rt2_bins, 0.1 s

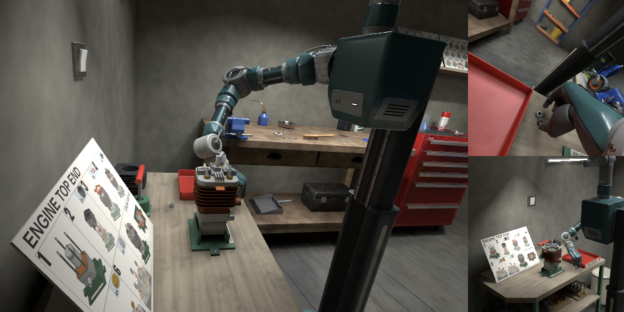R 331 -175 831, -1 -1 -100, -99 11 1, 13, tips 15 27 124, 15 67 126, 7 43 74, -10 41 65, -22 39 60. Base. Camera 574 645 1265, -26 -92 -30, -97 23 12

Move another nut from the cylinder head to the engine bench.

0 129 133 138 128 128 130 220 128 128 128 128 128 128 128 128 128 128 128 128 128 128 128 128 128 128
